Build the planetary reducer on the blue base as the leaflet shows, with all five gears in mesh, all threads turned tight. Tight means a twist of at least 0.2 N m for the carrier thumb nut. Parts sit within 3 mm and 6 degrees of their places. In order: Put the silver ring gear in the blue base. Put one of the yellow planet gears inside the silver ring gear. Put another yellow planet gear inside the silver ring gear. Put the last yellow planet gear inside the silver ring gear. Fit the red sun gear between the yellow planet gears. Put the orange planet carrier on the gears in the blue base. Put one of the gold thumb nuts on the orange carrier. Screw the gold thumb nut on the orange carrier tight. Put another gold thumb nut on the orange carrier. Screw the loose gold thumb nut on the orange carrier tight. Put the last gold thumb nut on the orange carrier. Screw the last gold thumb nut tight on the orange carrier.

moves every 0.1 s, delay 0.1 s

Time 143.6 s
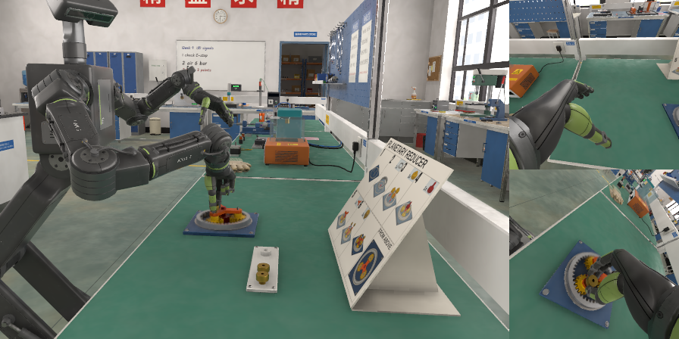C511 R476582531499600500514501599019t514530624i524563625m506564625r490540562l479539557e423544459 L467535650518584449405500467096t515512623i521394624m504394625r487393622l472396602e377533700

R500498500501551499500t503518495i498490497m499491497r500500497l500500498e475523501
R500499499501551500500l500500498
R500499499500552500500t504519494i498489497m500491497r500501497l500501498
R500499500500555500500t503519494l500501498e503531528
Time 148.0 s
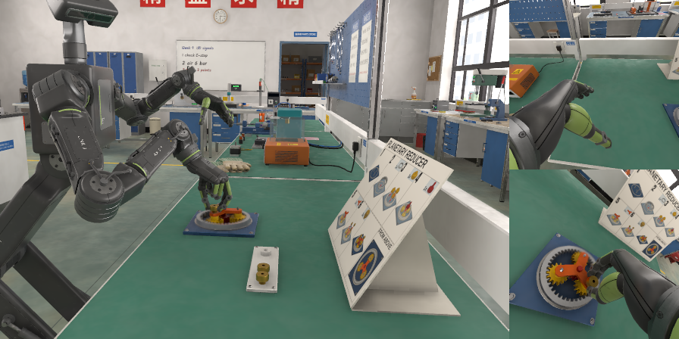C511 R476582532500600501598500482017t511530624i524560625m506564625r490542556l478542551e421560470 L467536650518584448405500467096t515512623i521394624m504394625r487393622l472396602e377533700

R500499497499501500500t512521493i498492497m499488495
Rt511520494m499489495
Rt505510498i499496499m500495498
Rt499500500i499500500m501500500
Rt499498500i500502500m500503500
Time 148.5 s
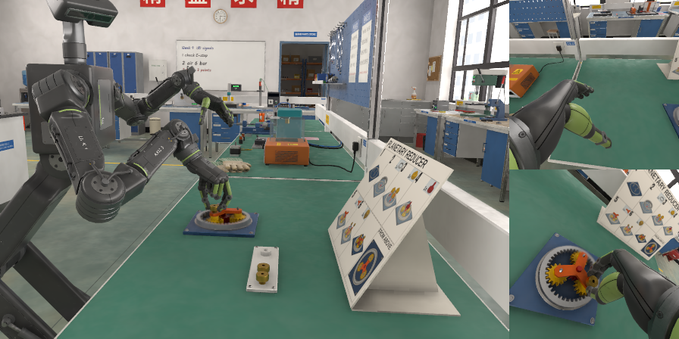C511 R476582532500600500598500481018t512529624i524561626m506563625r490543556l478542551e421560470 L467536650518584448405500467096t515512623i521394624m504394625r487393622l472396602e377533700

Rt499497500i500504500m500505500
Rt501496500i500508500m500506500r500499502l500499502
Rt502496500m500504500r500499504l500499503
Rt503498500m500501500r500497505l501498506
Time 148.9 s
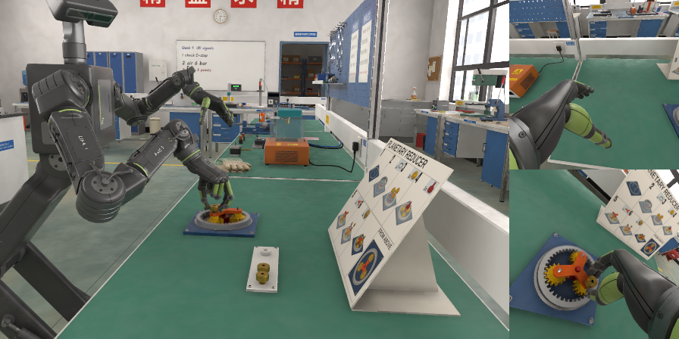C511 R477582531500600500598500481026t512525624i524565626m507568625r490542556l478542551e421560470 L467536650518584448405500467096t515512623i521394624m504394625r487393622l472396602e377533700

Rt502500500i500501500r500499506l501499503
hold
Rr500500504l500500502
Rr500500502
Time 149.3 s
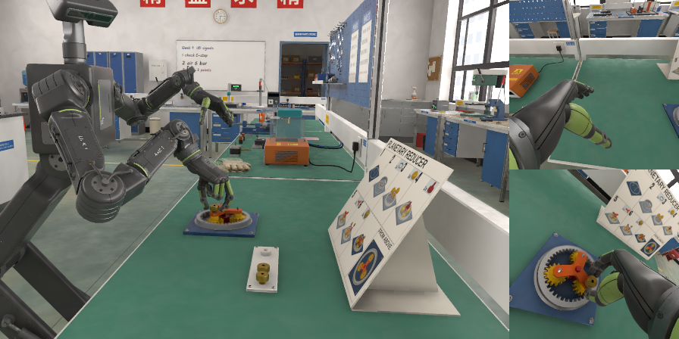C511 R477582531500600500598500481031t514524624i524570626m507569625r490540563l478540556e421560470 L467536650518584448405500467096t515512623i521394624m504394625r487393622l472396602e377533700

R499499499r500500502
Rl500500502
Rr500500501
R499498499
R499495499l501499501
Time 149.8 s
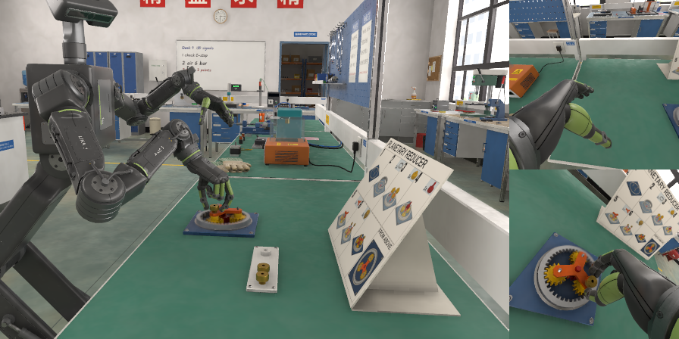C511 R476582531500600500598500481031t514524624i524570626m507569625r490540566l478540559e421560470 L467536650518584448405500467096t515512623i521394624m504394625r487393622l472396602e377533700

R500490498t501498500i500502500m500503500
R502484493
R506481484
R511483471500501500500t500499500
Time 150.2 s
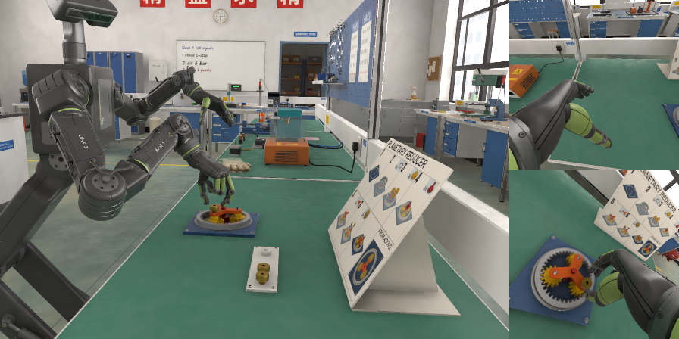C511 R477577529500600500598500481034t515522624i524571626m507572625r490540566l479539560e422559470 L467536650518584448405500467096t515512623i521394624m504394625r487393622l472396602e377533700

R515488460e489479473
R517494453500501500500e483477470
R518498452500502500500e481479473
R519501451
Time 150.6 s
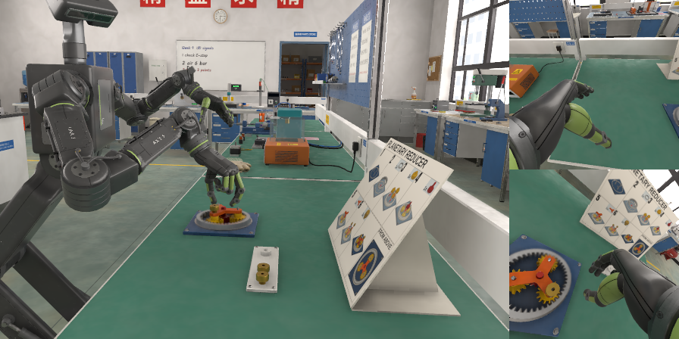C511 R486573510499600500598501479035t515522624i524572626m507572625r490540566l479539560e417548457 L467535650518584448405500467096t515512623i521394624m504394625r487393622l472396602e377533700

R519502452500501499500
R519502452500501499500
R519503452499502499500
R518504452
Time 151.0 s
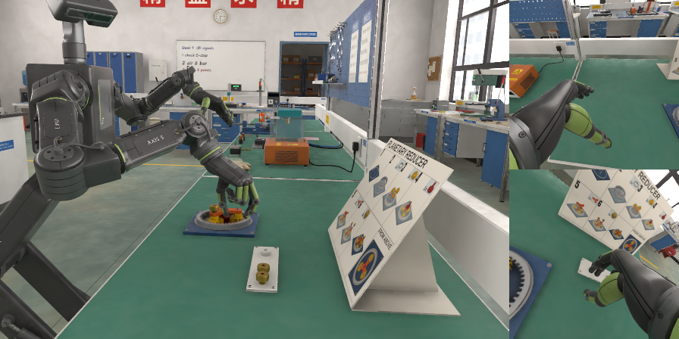C511 R495575489500600500597500477035t515522624i524572626m507572625r490540566l479539560e410541449 L467535650518584449405500467096t515512623i521394624m504394625r487393622l472396602e377533700

R518505452500502500500
R518505454
R517505457500501499500
R515505462499501499500
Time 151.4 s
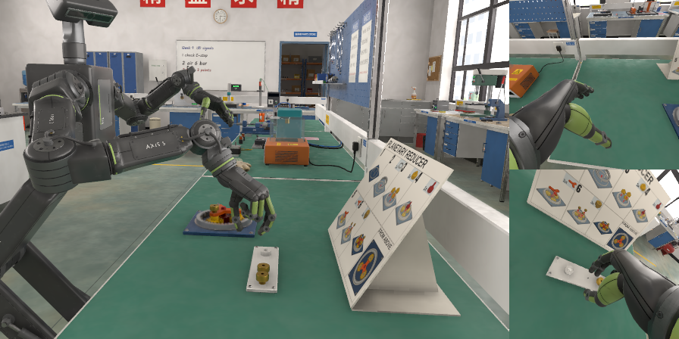C511 R504578469500600501597501475035t515522624i524572626m507572625r490540566l479539560e409538447 L467535650518584449405500467096t515512623i521394624m504394625r487393622l472396602e377533700

R512504468
R509502477499501499500
R506501484
R503501491
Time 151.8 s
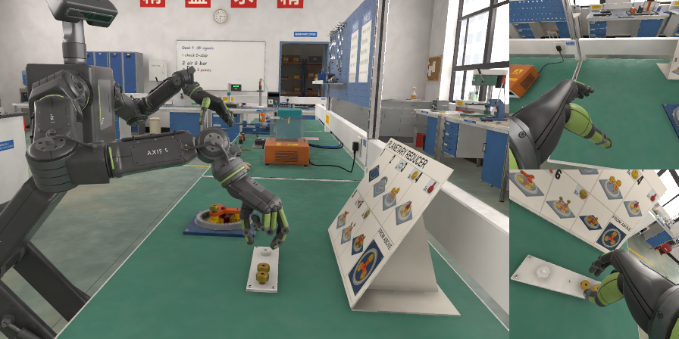C511 R508580458500600500597500474035t515522624i524572626m507572625r490540566l479539560e410538448 L467535650518584449405500467096t515512623i521394624m504394625r487393622l472396602e377533700

R501500496
R499500499
hold
R499500500
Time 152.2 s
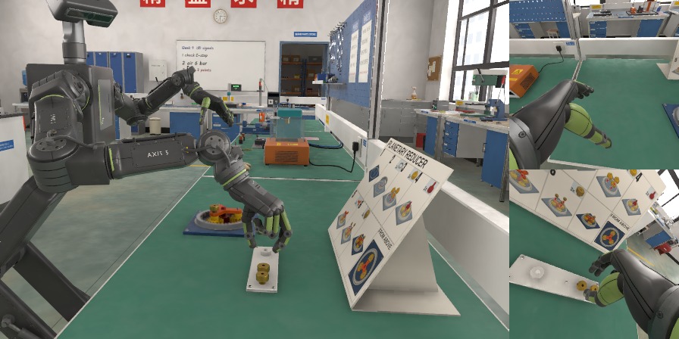C511 R509580457500600500597499474035t515522624i524572626m507572625r490540566l479539560e410538448 L467535650518584449405500467096t515512623i521394624m504394625r487393622l472396602e377533700

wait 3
R499499501
hold
hold
R499499500
hold
hold
R499498500
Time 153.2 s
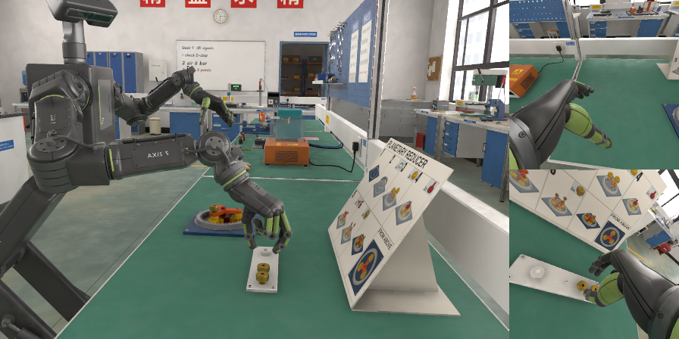C511 R509580457501600500597499474035t515522624i524572626m507572625r490540566l479539560e410538448 L467535650518584449405500467096t515512623i521394624m504394625r487393622l472396602e377533700

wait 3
R499502500
R498507500501501500500
R498513500
R498516500
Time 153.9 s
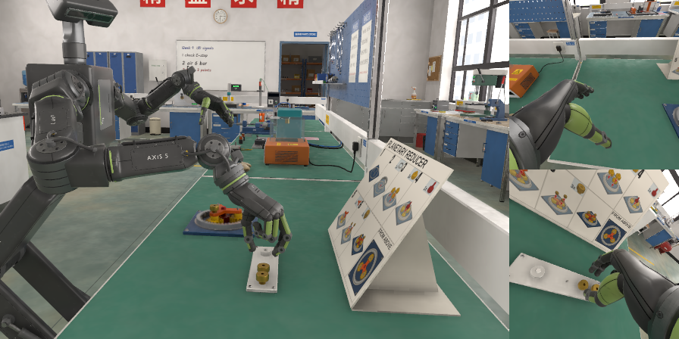C511 R509583457500600500596500473035t515522624i524572626m507572625r490540566l479539560e410539448 L467535650518584449405500467096t515512623i521394624m504394625r487393622l472396602e377533700

R498517500500500501500
R499515501
R499512501
R499507500
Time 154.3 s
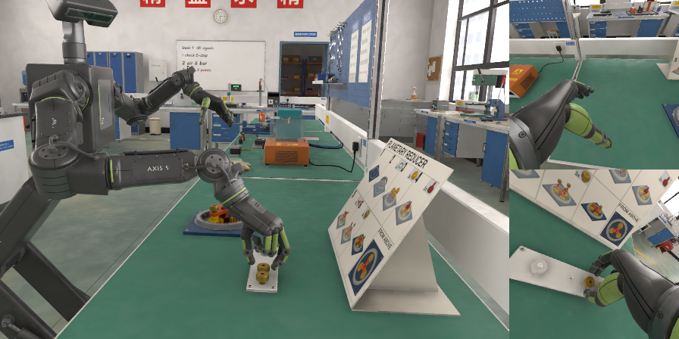C511 R508590457499600501596501473035t515522624i524572626m507572625r490540566l479539560e410541449 L467535650518584449405500467096t515512623i521394624m504394625r487393622l472396602e377533700

R499502500
hold
hold
Rt500505500i500493500m500495500
hold
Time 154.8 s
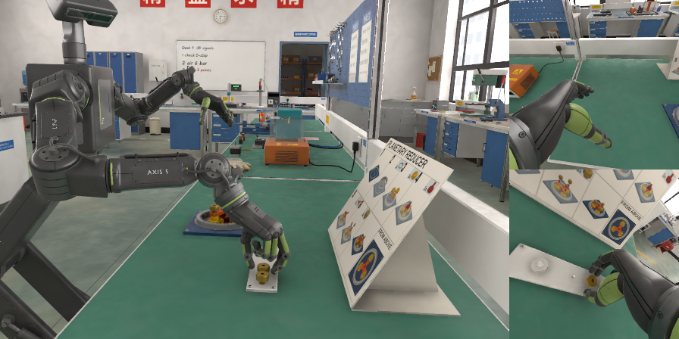C511 R508592457499600501596501473035t515522624i524572626m507572625r490540566l479539560e409542450 L467535650518584449405500467096t515512623i521394624m504394625r487393622l472396602e377533700

Rt500505500i500493500m500495500
Rt500505500i500493500m500495500
Rt500504500i500493500m500495500
Rt500502500m500495500
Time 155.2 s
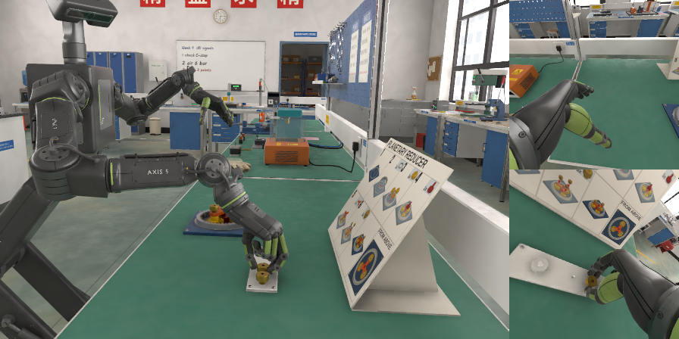C511 R508592457499600501596501473021t515528625i524563626m507565626r490540566l479539560e409542450 L467535650518584449405500467096t515512623i521394624m504394625r487393622l472396602e377533700

Ri499496499m500499500
Rt501509498i498494498m499497498r500500499l500500499
Rt501516496i498491497m499494497r500500497l500500497
Rt502519494i498490496m499492496l501500497
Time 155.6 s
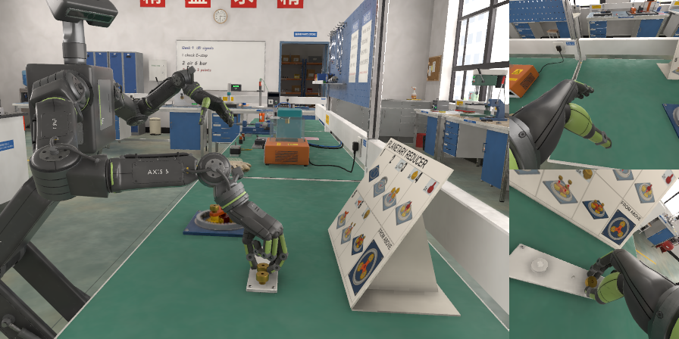C511 R509592457500600501596501473019t515528625i524561626m506563625r490540565l479539559e410542450 L468536650518584449405500467096t515512623i521394624m504394625r487393622l472396602e377533700

Ri498489496m500493497r500500497
Rt502518494i498488496m500492497r500500497l501501497
hold
Rr500500497
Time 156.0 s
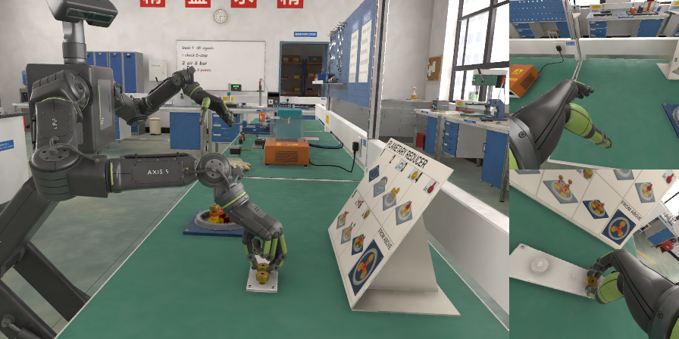C511 R508592457499600501596501473018t515529624i525561626m506563625r490540562l479540555e409542450 L467536650518584449405500467096t515512623i521394624m504394625r487393622l472396602e377533700

Rr500501497l500500498
R499498500
R499494500r500501497l500500498
R499489501
R497483505500496499500
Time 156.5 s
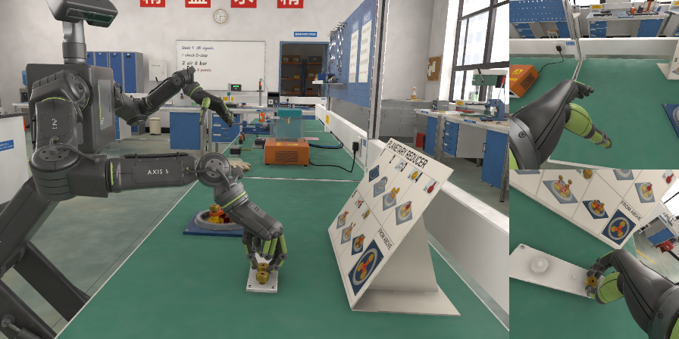C511 R508591457499600501596501473018t515530624i525561626m506563625r490541558l479540553e409542450 L468536650518584449405500467096t515512623i521394624m504394625r487393622l472396602e377533700

R495478511500490499500r500501499l500501499
R492479524500479500500
R489482536500468500500
R485486545500460500500r499501499l500501499
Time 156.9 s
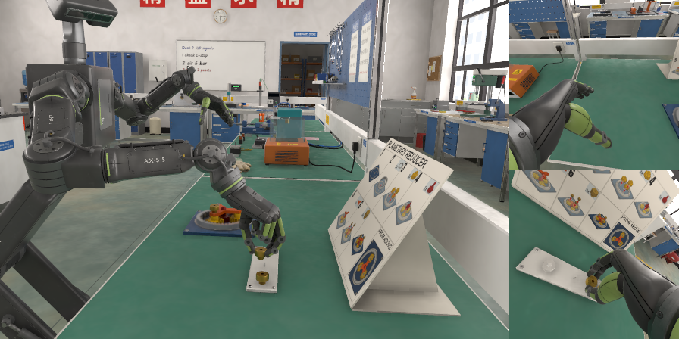C511 R506582464500600500600500496017t515529624i525561626m506563625r490542556l478541551e407537446 L467535650518584449405500467096t515512623i521394624m504394625r487393622l472396602e377533700

R483488549500456500500
R483489551500454500500
R484490552500453500500
R484490552501454500500
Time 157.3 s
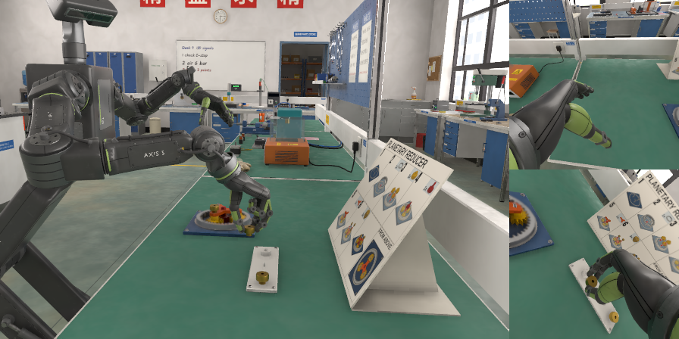C511 R500578482500600500586500551017t515529624i525561626m506563625r490542556l478542551e408536446 L467535650518584449405500467096t515512623i521394624m504394625r487393622l472396602e377533700

R484490552501454500500
R484490552501453500500
R483490552501453500500
R483491552500454500500
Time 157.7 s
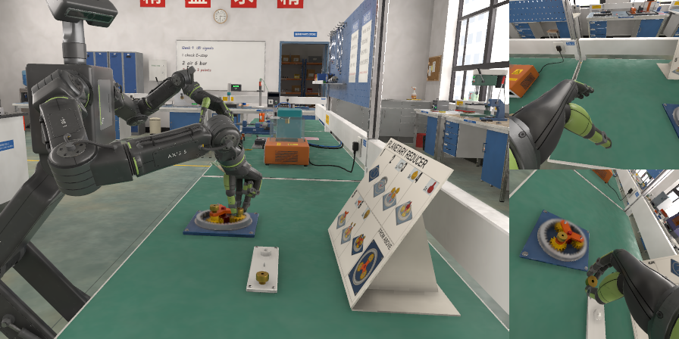C511 R493574504500600501533499594017t515529624i525561626m506563625r490542556l478542551e419541454 L467535650518584449405500467096t515512623i521394624m504394625r487393622l472396602e377533700

R483491552500454500500
R484493550500455500500
R485496548500457500500e536499539
R486499542501462500500e531490532
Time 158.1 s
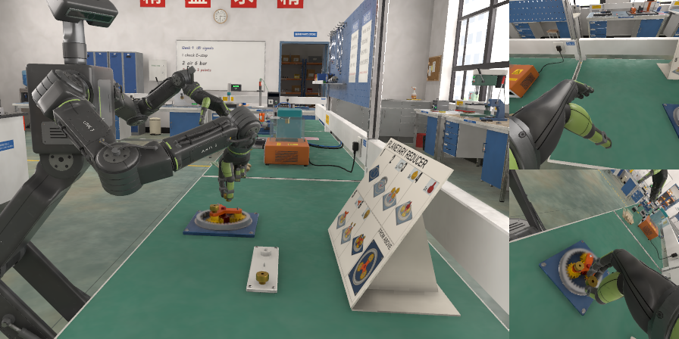C511 R485571527500600501465499594017t515529624i525561626m506563625r490542556l478542551e436544469 L468536650518584449405500467096t515512623i521394624m504394625r487393622l472396602e377533700

R488503535501468500500e526484524
R490507528500475500500e521484520
R492509522500480500500e516490519
R494509517500484500500e512493517
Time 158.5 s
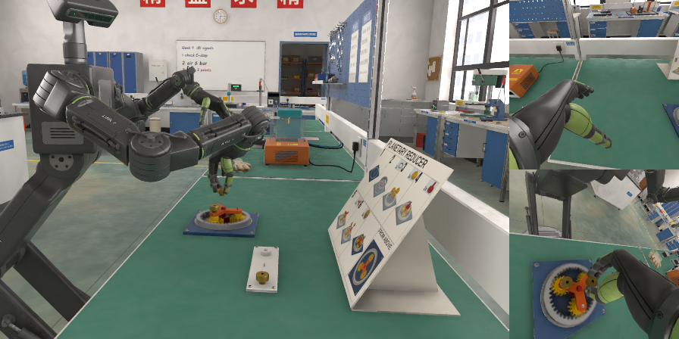C511 R479573544499600501422499563017t515529624i525561626m506563625r490542556l478542551e448538483 L467536650518584448405500467096t515512623i521394624m504394625r487393622l472396602e377533700

R495509513500487500500e509494513
R496506508501492500500e505497508
R498503503501497500500e502499504
R498501500
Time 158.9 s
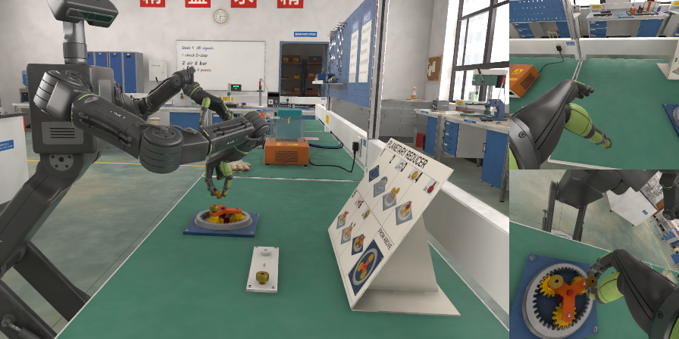C511 R478576549499600501413499549017t515529624i525561626m506563625r490542556l478542551e451536487 L467536650518584448405500467096t515512623i521394624m504394625r487393622l472396602e377533700

R499500499500500500500
R499501499
hold
hold
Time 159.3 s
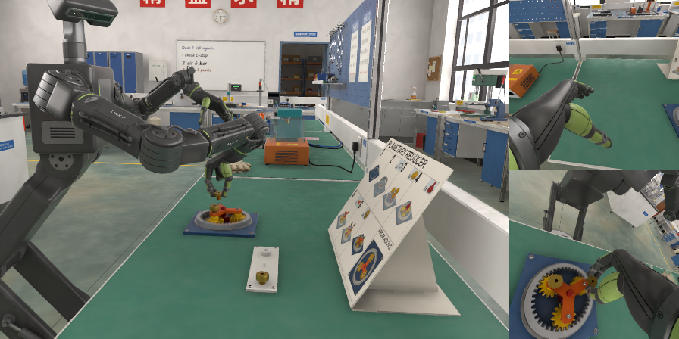C511 R478577549499600501413498549017t515529624i525561626m506563625r490542556l478542551e451536487 L467536650518584448405500467096t515512623i521394624m504394625r487393622l472396602e377533700

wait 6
R499500498
R499501498
R499503498499500501500
R499504498
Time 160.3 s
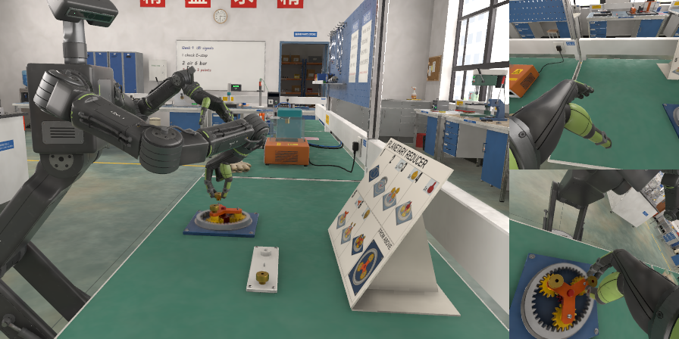C511 R478578549499600501413499549017t515529624i525561626m506563625r490542556l478542551e450537487 L467536650518584448405500467096t515512623i521394624m504394625r487393622l472396602e377533700

R499504498
R499504499
R499503499
hold
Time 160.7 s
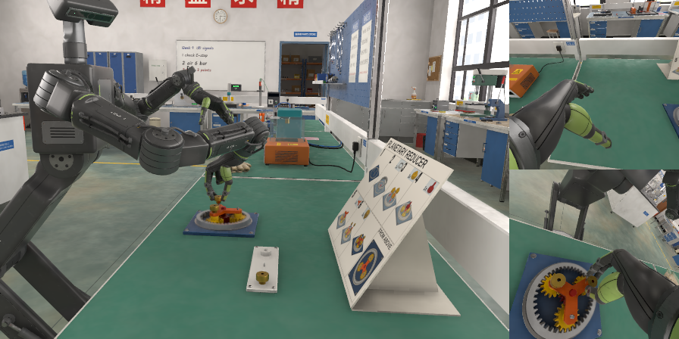C511 R478580549498600500413498549017t515529624i525561626m506563625r490542556l478542551e450537487 L467536650518584448405500467096t515512623i521394624m504394625r487393622l472396602e377533700

Rt501517495i497487496r500501500
hold
hold
R499499499500512500500
R499500499500526500500
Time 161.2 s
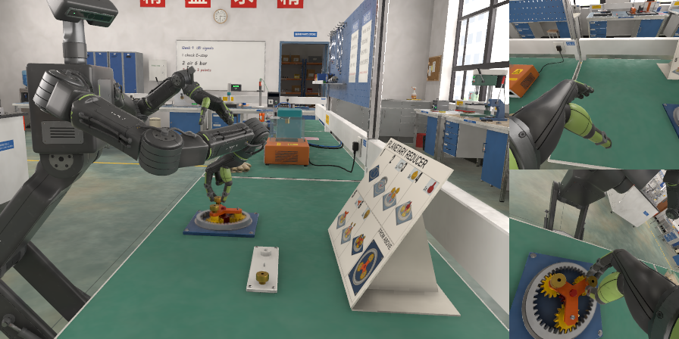C511 R477580549498600500414498551017t515529624i525561626m506563625r490543556l478542550e450538488 L467536650518584448405500467096t515512623i521394624m504394625r487393622l472396602e377532700

R499500499501541500500
R499499499500553500500
R499499499500557500500e468502458
R499499499501556500500
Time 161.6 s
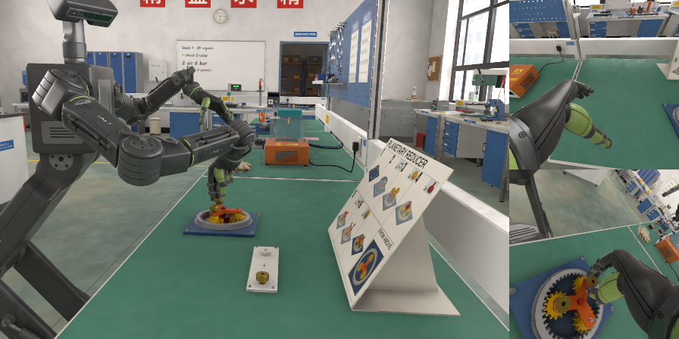C511 R477581549498600500463499593017t514529624i525560626m506563625r490543556l478542550e442541475 L467535650518584448405500467096t515512623i521394624m504394625r487393622l472396602e377533700

R499499499501552500500
R499499499501548500500e478502481
R499499499500546500500t504518495m500491497
R499499499500546500500
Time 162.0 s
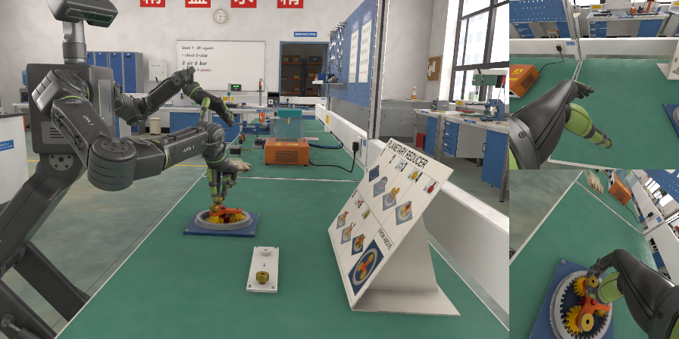C511 R477581549499600502545499589017t513530624i524560626m506564625r490543556l478542550e429541461 L467536650518584448405500467096t515512623i521394624m504394625r487393622l472396602e377533700

R499500499500545499500
R499500500499549500500
R500500500499555500500
R500500499500550500500
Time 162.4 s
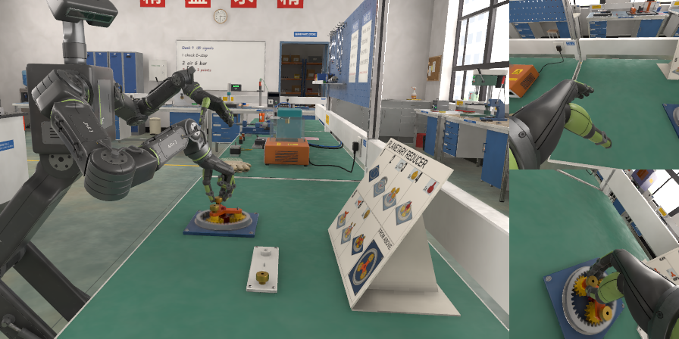C511 R477581549500600502589499546017t514530624i525560626m506564626r490543556l478542550e429546464 L467535650518584448405500467096t515512623i521394624m504394625r487393622l472396602e377533700

R499499499500539500500
R499499499499524500500
hold
hold
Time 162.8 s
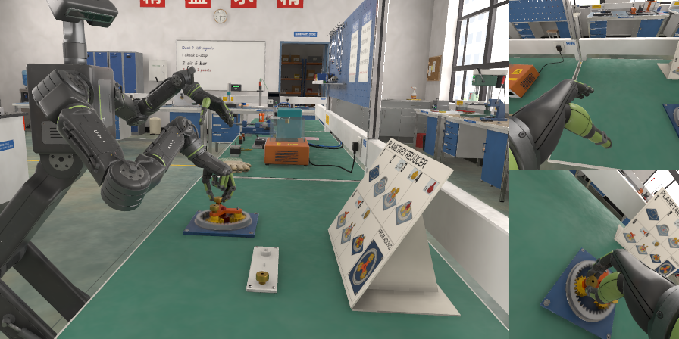C511 R478581549502600502600498499017t514529624i525560626m506563626r490543556l478542550e433555477 L468536650518584448405500467096t515512623i521394624m504394625r487393622l472396602e377533700

Rt504516495i497488496m500492497
R499500499500500500500t502507498i499495498m500497498
Rt500499500i500501500m500501500
Rt499498500i500503500m500503500
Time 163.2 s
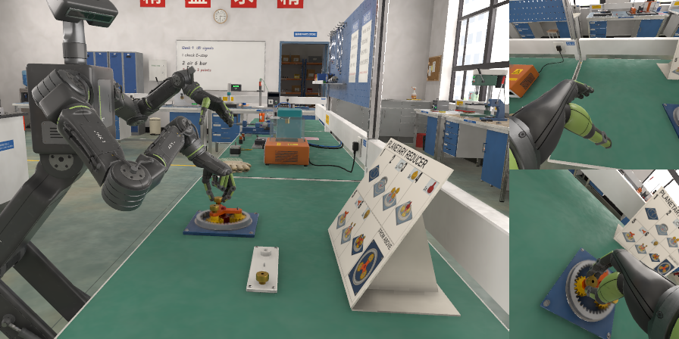C511 R478581549502600501600498498019t515528624i525561626m506564625r490543556l478542550e433556477 L467536650518584448405500467096t515512623i521394624m504394625r487393622l472396602e377533700

Rt500496500i500504500m500505500
R499499499t500494500i500510499m500507500r500499502l500499501
Rt500496500i499509499m500504500r500498506l501498505
Rt500499500i499505499m500501500r500499504l500498504
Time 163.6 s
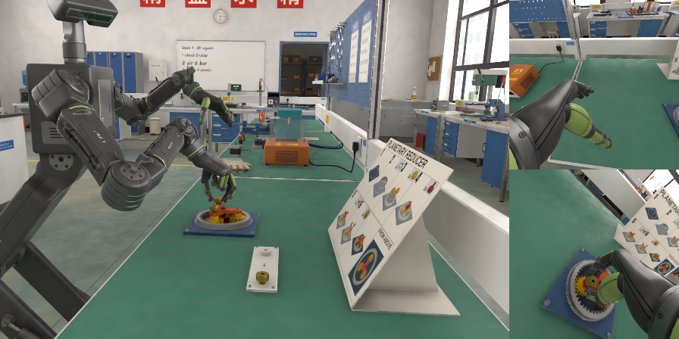C511 R477581549501600501600499498030t514524624i525568626m506570625r490542557l478541551e433556477 L467536650518584448405500467096t515512623i521394624m504394625r487393622l472396602e377533700

Ri499500500r500497504l501499506
R500499498499492501500t501501500i500498500r500498504
R501500497499479501500l501500504
R501500497499464501500
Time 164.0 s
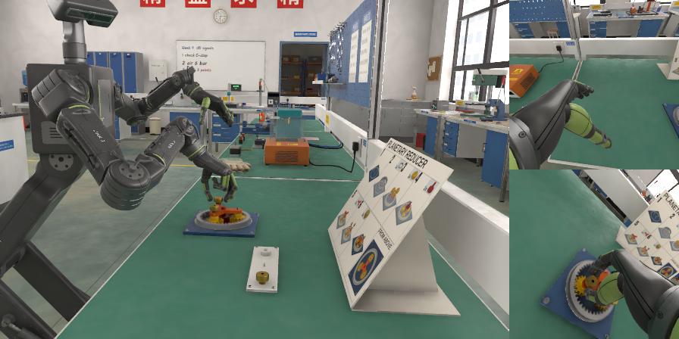C511 R478581549500600500599500513031t515524624i524570625m506570625r490539564l479539558e432553474 L467536650518584448405500467096t515512623i521394624m504394625r487393622l472396602e377533700

R499500498500452501500r500500502
R499499499501448500500
R499498500501451499500r500501501e498473479
R499498500501453499500r500501501
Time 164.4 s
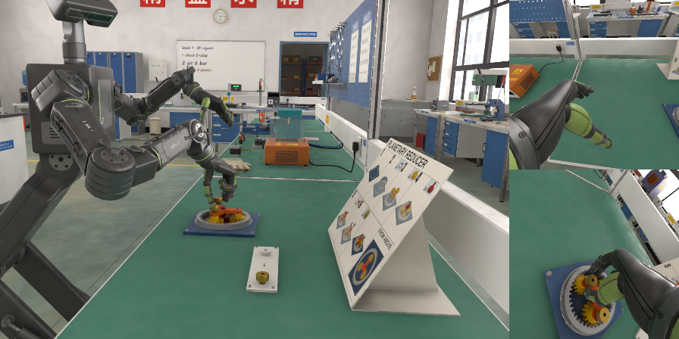C511 R478581549499600499572501569031t515524624i524570625m506570625r490539565l479540559e429546464 L467536650518584449405500467096t515512623i521394624m504394625r487393622l472396602e377533700

R500498500501454500500
R500499499501454500500
R499499500500451500500
R498499500500448499500t500501500i500499500m500499500
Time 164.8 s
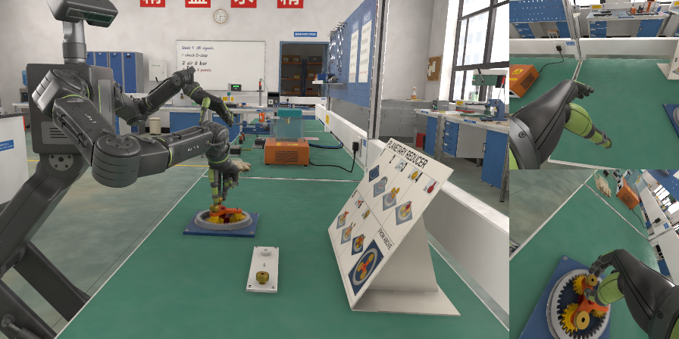C511 R478581549499600500511501599031t515524624i524570625m506570625r490540566l479540559e433539463 L467536650518584449405500467096t515512623i521394624m504394625r487393622l472396602e377533700

R498499500501445499500t500505500i500495500m500495500
R499499500501443500500m500495500
R499498501500449500500t500505500i500495500m500495500
R499499500499461500500t500504500i500495500m500495500
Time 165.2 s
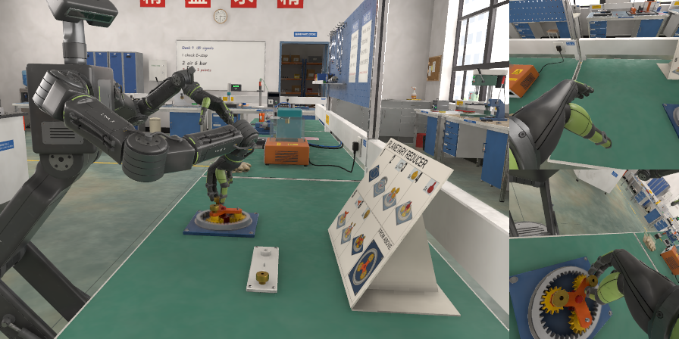C511 R478581549500600501435499576023t515528624i524565625m506565625r490540566l479540559e444539477 L467536650518584449405500467096t515512623i521394624m504394625r487393622l472396602e377533700

R499499499500484500500t499500500i500495500m500495500
R499499499500509499500t499502499i500499499m500499499
R499500498499532499500t500510497i499496498m500497498r500500499l500500499
R500500498499548500500t501519495i498494498m500494497r500500497l500500497
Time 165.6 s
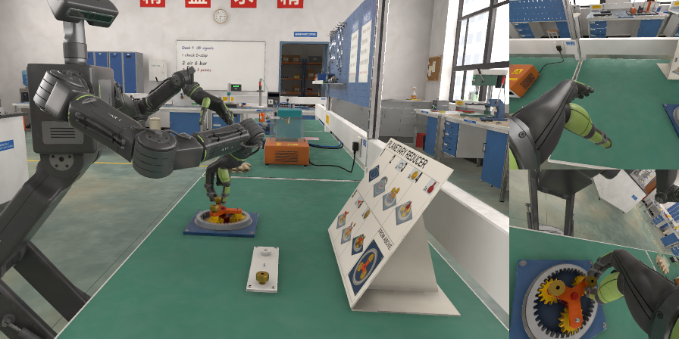C511 R477581549500600500428500569021t515527625i524563625m506563626r490540566l479540559e448538483 L467536650518584448405500467096t515512623i521394624m504394625r487393622l472396602e377533700

R500499498500554500500t503521493i498491497m499490496e472501462
R500499499501556500500r500500497
R499499499501555500500t503519494i498489497m499489496r500500497l501501498
R499498500501550500500l501501498e476506480
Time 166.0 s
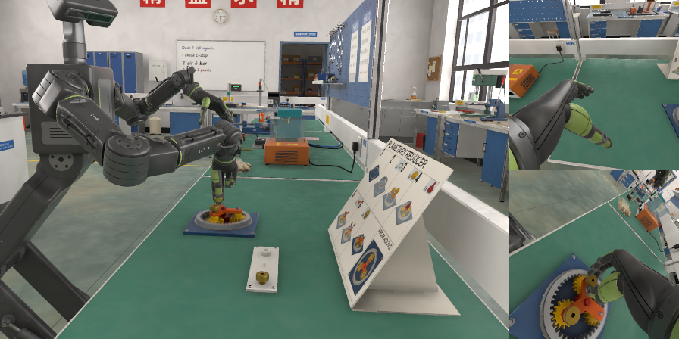C511 R478581549499600499499501600018t515530624i524563625m506563625r490540563l479540556e437539468 L467535650518584448405500467096t515512623i521394624m504394625r487393622l472396602e377533700

R499499500501549500500r500500497l501501498e478525496
R500499500500551500500t503519494m500490496r500500497l500500498e479540510
R500499499500554500500e487538519
R500499499500556500500r500501497l500500498
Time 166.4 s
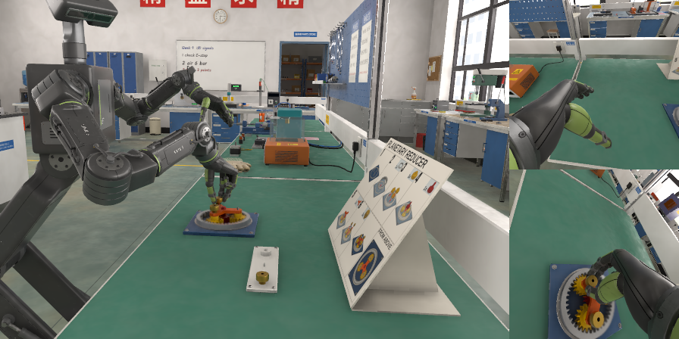C511 R478581549499600500568500574018t515530624i523563625m506563625r490540559l479541554e427549465 L467535650518584449405500467096t515512623i521394624m504394625r487393622l472396602e377533700

R501499499499556500500t502515496i499492498m500493497r500501499
R501499498500546500500t500505499i500497499m500498499r500500501l501500500
R501498498500532499500t500499500i500501500m500501500l500500501
R500499498499506500500t500498500i500504500m500504500
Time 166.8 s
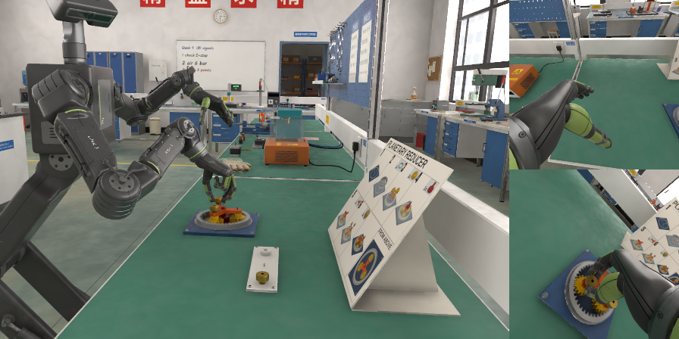C511 R478581549500600501600500505020t514528625i524563625m506563625r490540559l479541553e428562480 L467536650518584448405500467096t515512623i521394624m504394625r487393622l472396602e377533700

R500499499499481500500t500496499i500506500m500506500
R499499499499461500500i500506500m500506500r500500502l500500502
R498499499500449500500t500497500r500500504
R499499499500446500500t500499500i500501500r500500504
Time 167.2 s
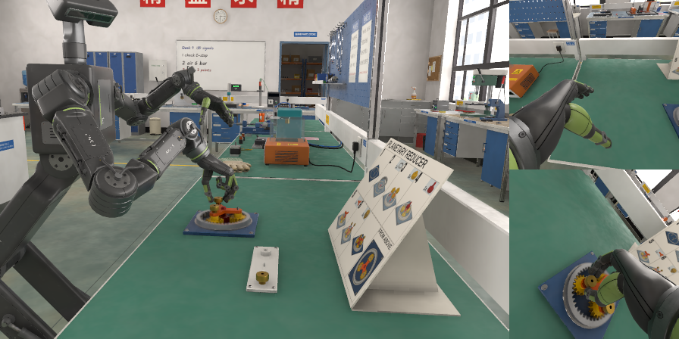C511 R478581549499600499591501542030t515524624i524569625m506569625r490540560l478541554e427558473 L467536650518584448405500467096t515512623i521394624m504394625r487393622l472396602e377533700

R499499500501447500500r500500504l500500502e505471479
R499499500501449500500t500501500
R500498500501450500500r500500502
R500498500501448500500l500500502
